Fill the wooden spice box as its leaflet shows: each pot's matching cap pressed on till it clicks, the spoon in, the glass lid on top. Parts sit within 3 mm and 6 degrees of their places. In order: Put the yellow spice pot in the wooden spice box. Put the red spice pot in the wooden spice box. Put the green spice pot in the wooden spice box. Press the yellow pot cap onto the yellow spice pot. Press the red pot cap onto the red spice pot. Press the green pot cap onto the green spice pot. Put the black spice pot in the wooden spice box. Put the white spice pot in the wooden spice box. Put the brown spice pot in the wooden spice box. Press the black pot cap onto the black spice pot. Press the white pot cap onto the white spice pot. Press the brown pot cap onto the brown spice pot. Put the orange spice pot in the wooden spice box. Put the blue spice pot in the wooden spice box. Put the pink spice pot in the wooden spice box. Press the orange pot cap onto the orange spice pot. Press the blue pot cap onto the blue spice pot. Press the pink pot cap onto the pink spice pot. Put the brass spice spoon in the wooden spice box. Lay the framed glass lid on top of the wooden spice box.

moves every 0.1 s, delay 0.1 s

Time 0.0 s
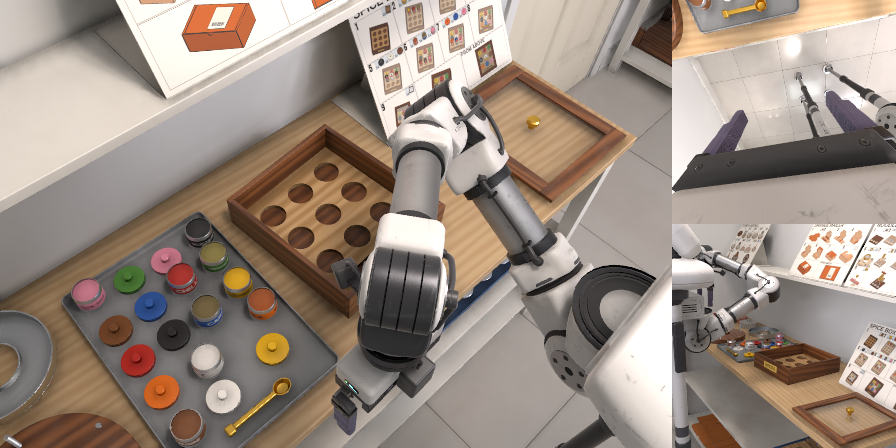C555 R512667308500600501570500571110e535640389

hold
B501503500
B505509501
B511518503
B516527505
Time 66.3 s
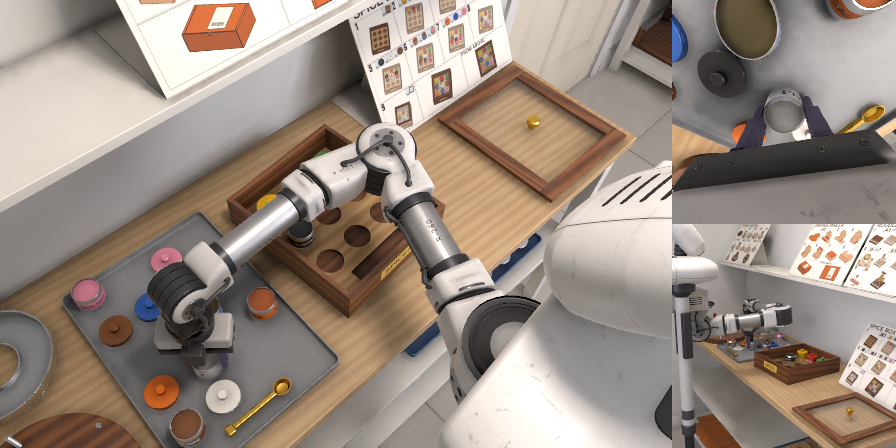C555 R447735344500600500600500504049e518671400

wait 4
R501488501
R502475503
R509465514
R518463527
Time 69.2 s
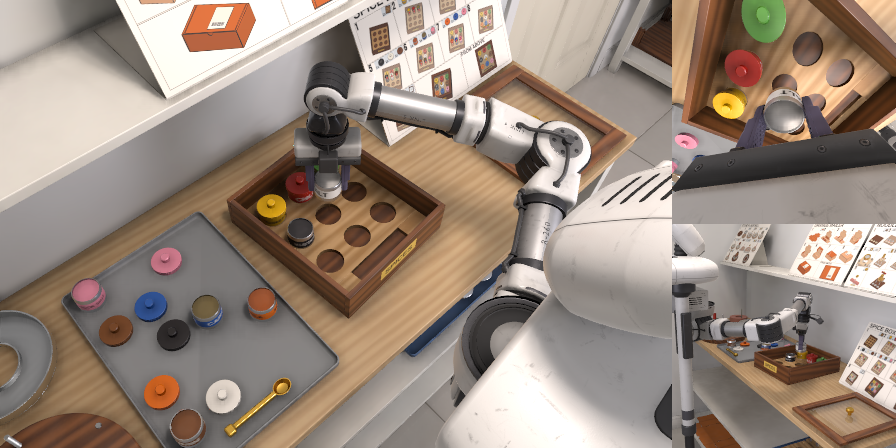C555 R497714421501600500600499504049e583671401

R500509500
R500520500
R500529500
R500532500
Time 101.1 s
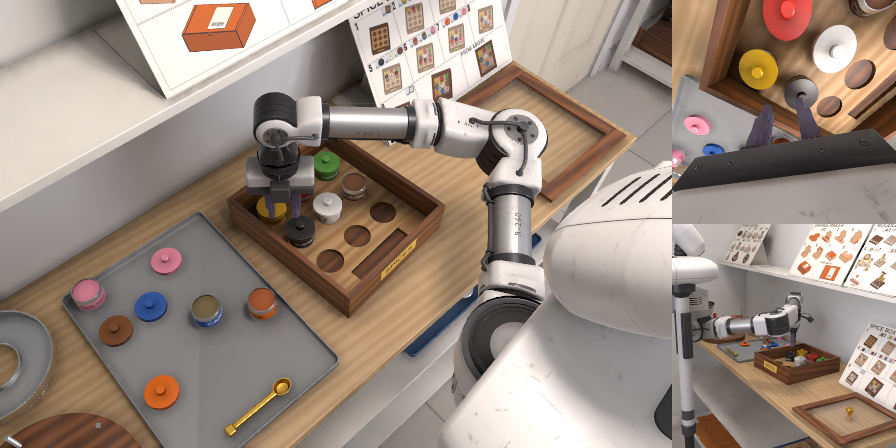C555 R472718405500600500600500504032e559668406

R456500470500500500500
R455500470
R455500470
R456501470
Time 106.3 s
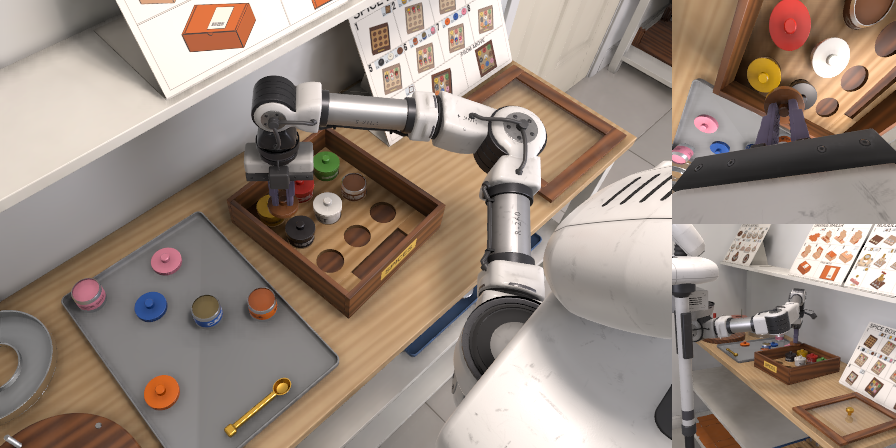C555 R481713415500600499600500504015e570668404

R544501532
R544502532
R542503531
R536503526
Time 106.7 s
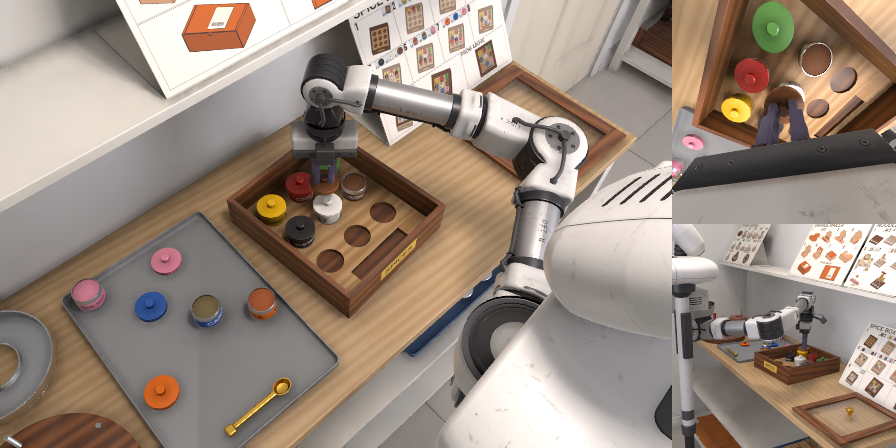C555 R499714428499600500600501504015e584670401

R529503521
R521503515
R513503510
R506502505
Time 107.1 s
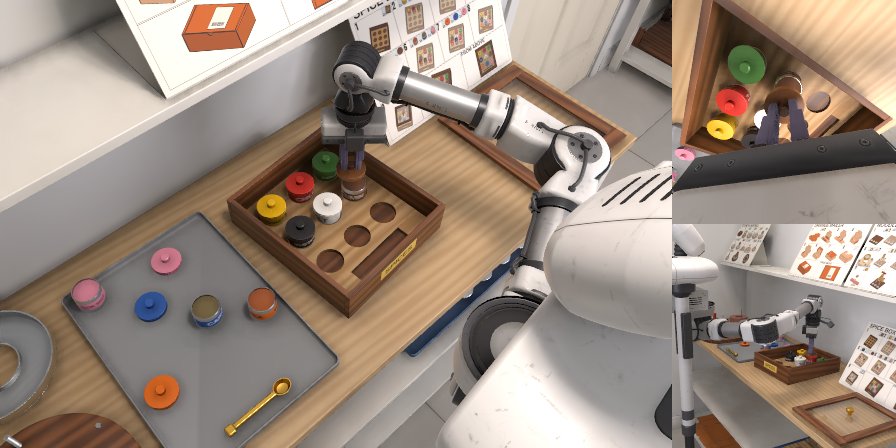C555 R509715435500600500600500504015e590671398

hold
R500500500
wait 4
R501511500
R501521500
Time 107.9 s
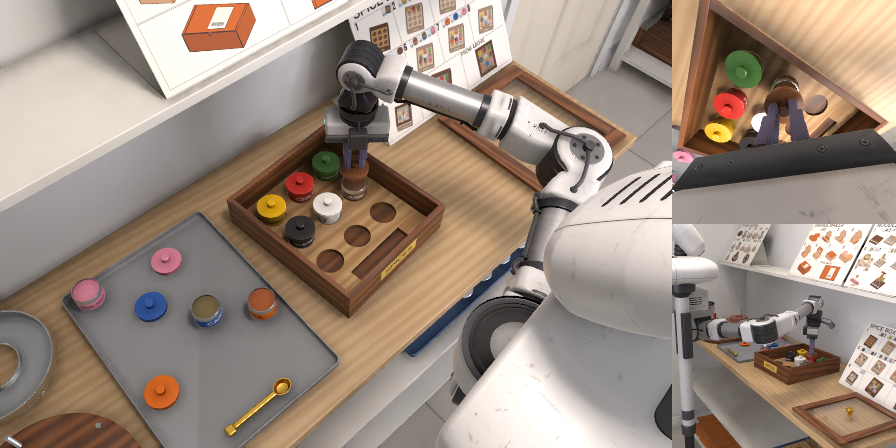C555 R509716435500600500600500504015e590672398

R500524500
R500519500
R500514500
R500510500
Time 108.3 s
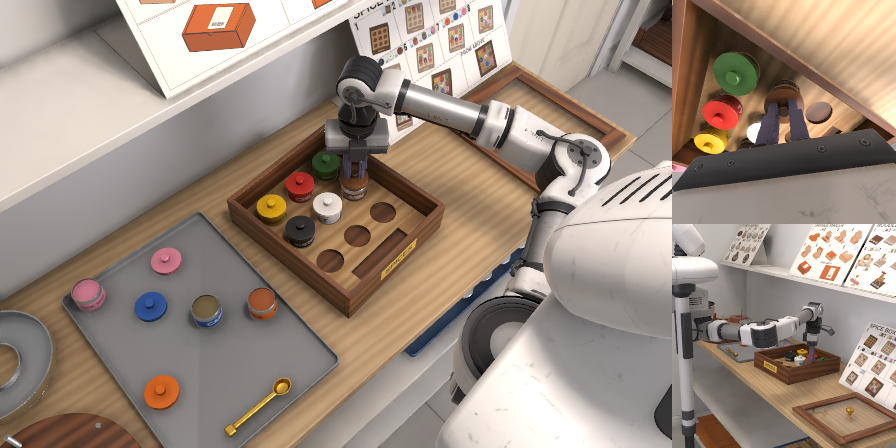C555 R509725435500600500600500504015e591676398

R501509500
R500509500
R500510500
R500511500
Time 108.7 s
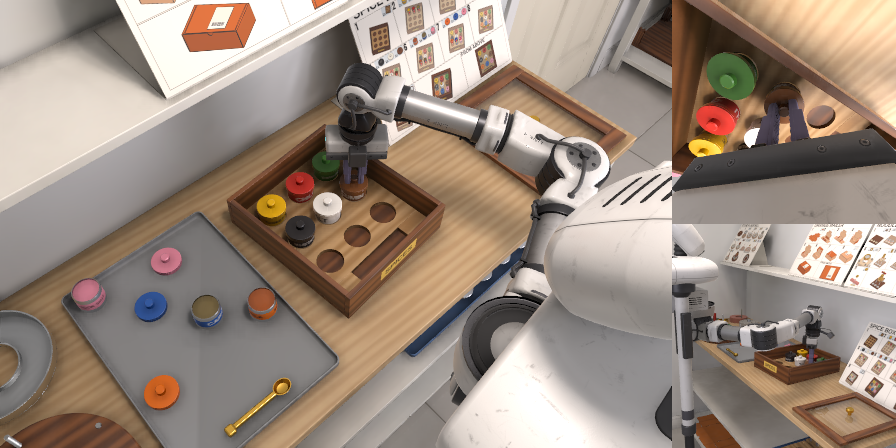C555 R509727435500600500600500504015e591677398

R500511500
R500510500
R500505500
R500500500
R500496500
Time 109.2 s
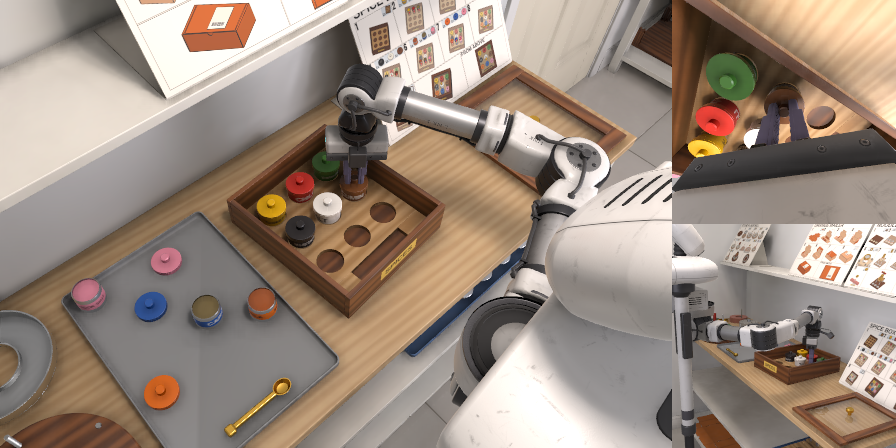C555 R509727435500600500600500504015e591677398

R500493500
hold
R500497500
hold
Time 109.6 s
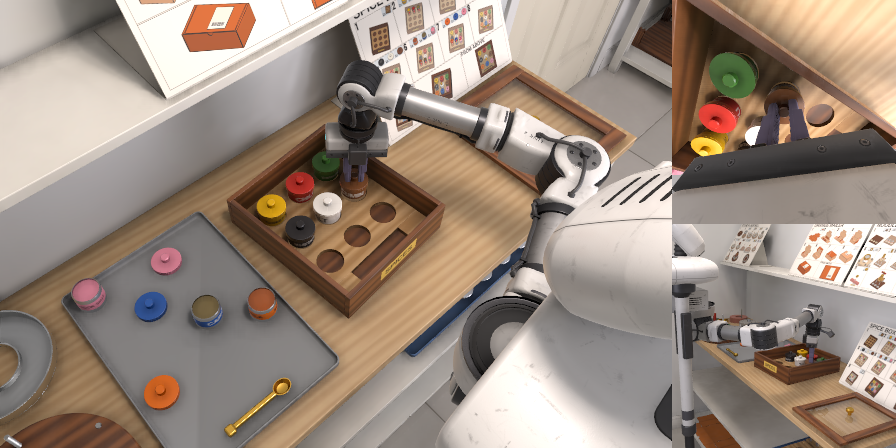C555 R509725435500600500600500504015e591676398

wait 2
R500503500
R500506500500500500513
R500506500
hold
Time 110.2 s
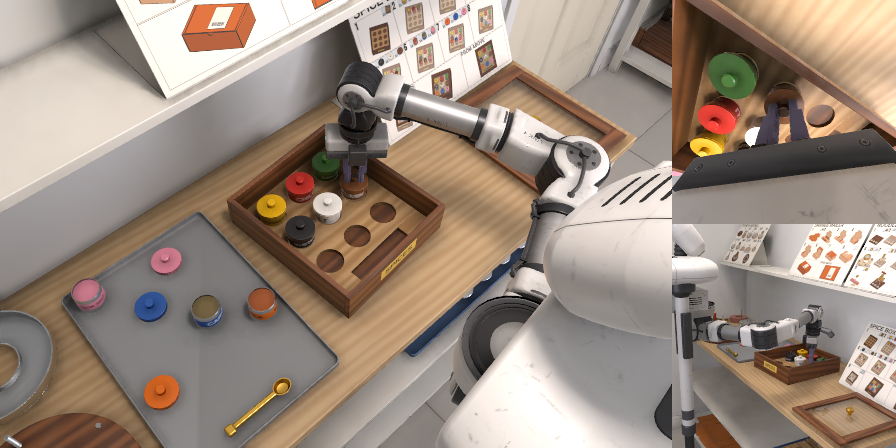C555 R509727435500600500600500504015e591677398

hold
hold
hold
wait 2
R498492497
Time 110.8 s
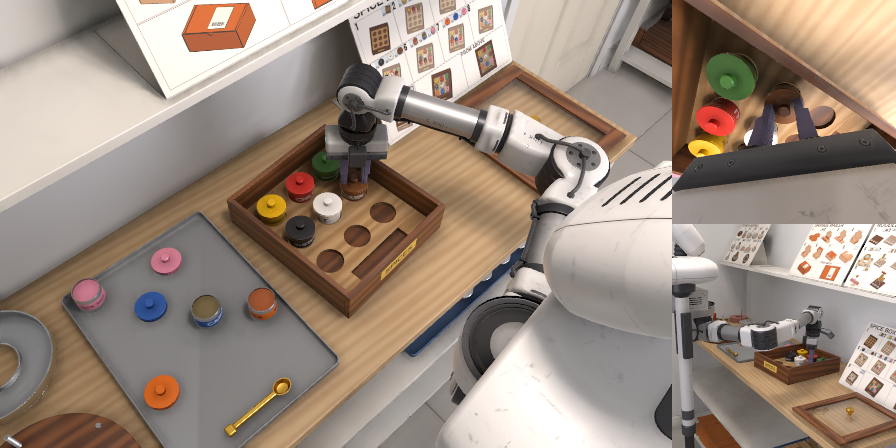C555 R509727435500600500600500504028e591677398

R495484491500500500539
R486483477
R477487463
R471490456
